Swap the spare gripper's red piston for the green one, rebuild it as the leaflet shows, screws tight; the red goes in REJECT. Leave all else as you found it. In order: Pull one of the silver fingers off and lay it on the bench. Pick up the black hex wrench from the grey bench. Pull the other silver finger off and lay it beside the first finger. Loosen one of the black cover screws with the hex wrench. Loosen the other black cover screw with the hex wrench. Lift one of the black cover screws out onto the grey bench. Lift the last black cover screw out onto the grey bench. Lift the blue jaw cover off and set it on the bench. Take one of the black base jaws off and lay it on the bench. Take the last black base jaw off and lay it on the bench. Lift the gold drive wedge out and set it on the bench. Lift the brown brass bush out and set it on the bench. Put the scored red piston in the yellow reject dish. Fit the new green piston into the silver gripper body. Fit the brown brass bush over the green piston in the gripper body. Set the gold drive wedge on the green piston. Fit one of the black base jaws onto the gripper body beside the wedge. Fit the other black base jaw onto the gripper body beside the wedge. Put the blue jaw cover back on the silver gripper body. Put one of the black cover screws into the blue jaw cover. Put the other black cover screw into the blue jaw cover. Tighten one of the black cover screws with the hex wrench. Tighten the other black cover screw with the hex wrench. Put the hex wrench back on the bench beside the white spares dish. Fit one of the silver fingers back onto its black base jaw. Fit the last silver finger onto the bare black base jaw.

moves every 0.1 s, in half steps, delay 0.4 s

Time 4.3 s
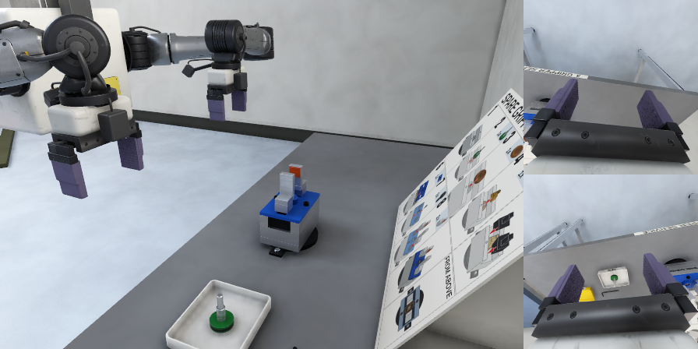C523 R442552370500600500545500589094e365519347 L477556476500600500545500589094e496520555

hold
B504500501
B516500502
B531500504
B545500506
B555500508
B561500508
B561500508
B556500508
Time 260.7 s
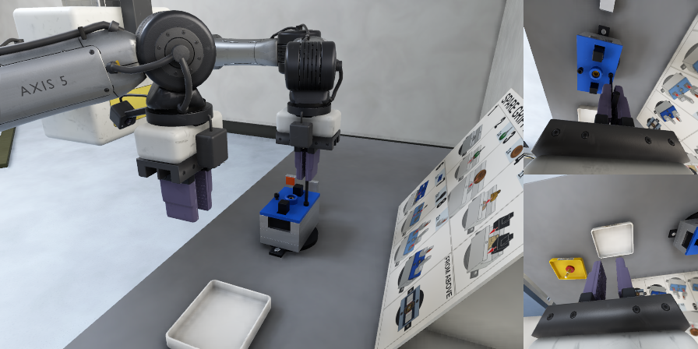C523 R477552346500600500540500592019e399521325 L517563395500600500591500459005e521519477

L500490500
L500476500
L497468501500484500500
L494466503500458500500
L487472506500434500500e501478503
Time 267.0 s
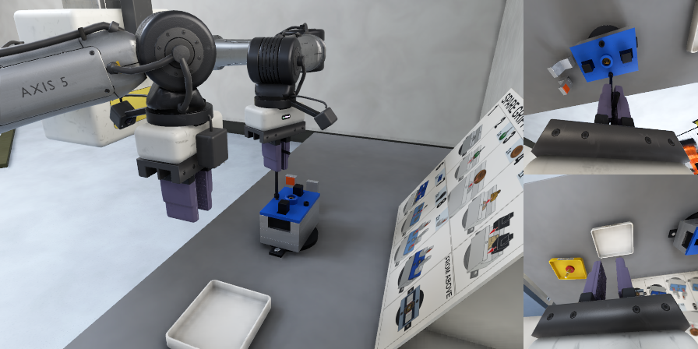C523 R477552346500600500540500592019e399522325 L504561402500600500426500433005e524518482

L499502497500382500500e498494496
L501500498500384500500
L503500499500384500500
L501500498500382500500
L501500498500382500500e498490499
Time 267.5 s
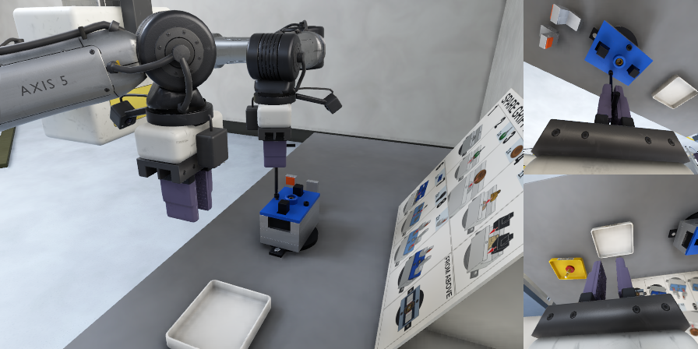C523 R477552346500600500540500592019e399522325 L504560402500600500516500401005e523517481

L501500498500384500500
L503500499500382500500
L502500501500382500500
L502500501498384499500e501490503
L503500502498384499500
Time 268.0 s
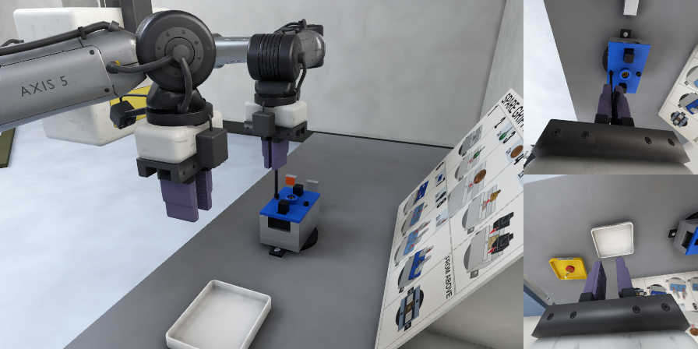C523 R477552346500600500540500592019e399522325 L504560401500600500593500464005e523515481

L503500502500384500500
L502500501499384502500
L500500500500384500500e501494503
L499500502500382500500
L499502502500390500500e499486502
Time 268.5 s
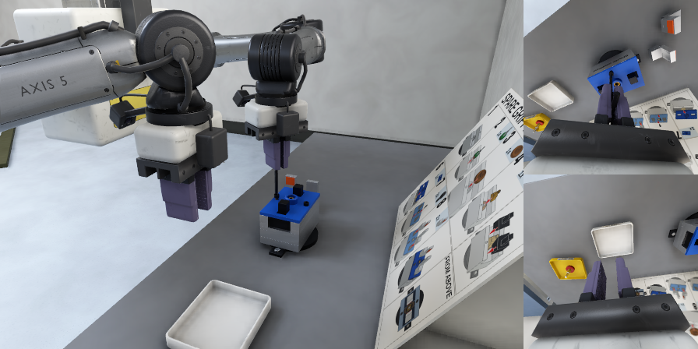C523 R477552346500600500540500592019e399522325 L505560402501600500577500563005e523514481

L501510503500428500500
L502512501500470500500
L500508500500506500500
L500504500500522500500
L500504500498520499500
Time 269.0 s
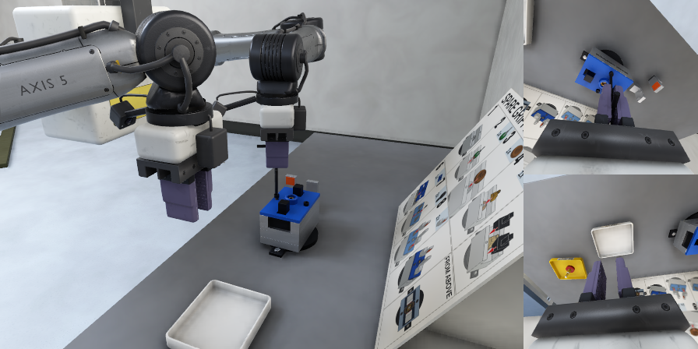C523 R477552346500600500540500592019e399522325 L505561402500600500489500599005e523512482

hold
hold
hold
L498504499500546500500
L499504497500592500500
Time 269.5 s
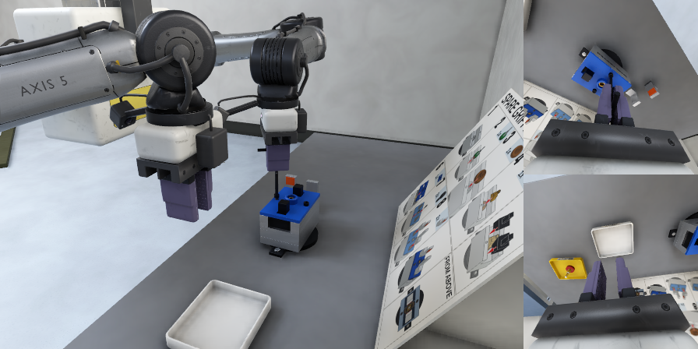C523 R477552346500600500540500592019e399522325 L505562402500600500493500600005e523513482

L499504497500616500500
L499504497500618500500e499504497
L498504499500618500500
L498504499500618500500
L497504498500618500500
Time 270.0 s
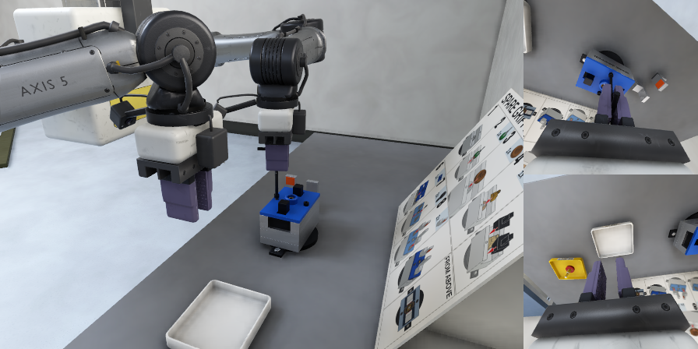C523 R477552346500600500540500592019e399522325 L505562402500600500533500594005e523515481

L497504498500618500500e499508497
L497504498500616500500
L497504501500618500500
L497504501500618500500e500502500
L497504501500618500500
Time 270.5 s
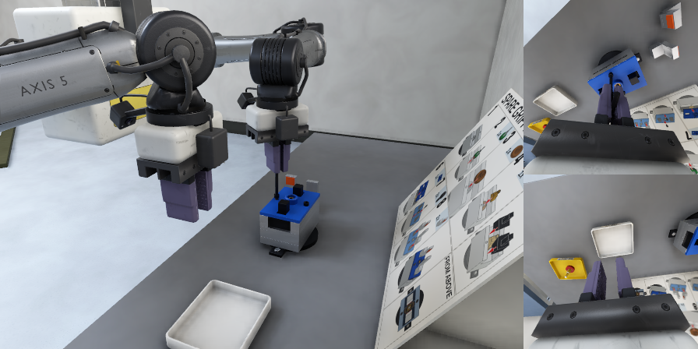C523 R477552346500600500540500592019e399521325 L505562402500600500598500519005e523516481

L497504501500618500500
L497504501500618500500
L499504502500618500500e502506504
L499504502499618502500
L499504502499618502500
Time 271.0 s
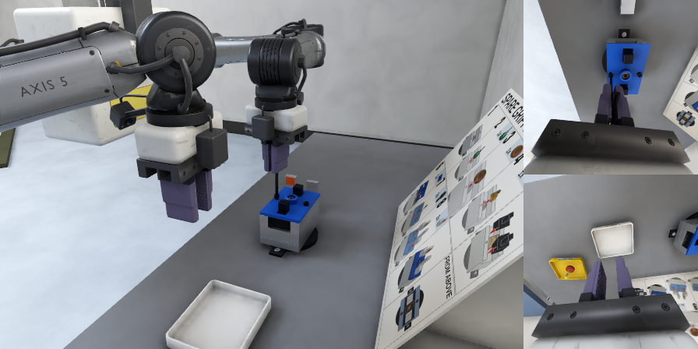C523 R477552346500600500540500592019e399522325 L504562402500600500567500426005e523517481

L499504502500618500500e500500500
L499504502500618500500
L499502502500608500500
L499496502500564500500
L500488500500512500500
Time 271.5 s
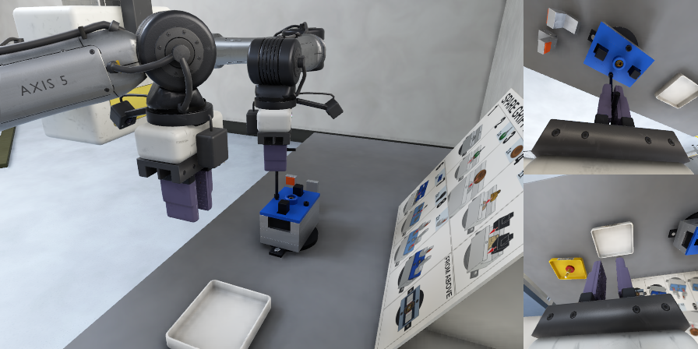C523 R477552346500600500540500592019e399522325 L504562402500600500470500405005e524518482

L498488499502452501500
L498494499500408500500e498488496
L499500497500388500500
L501498498500384500500
L499500497499382502500
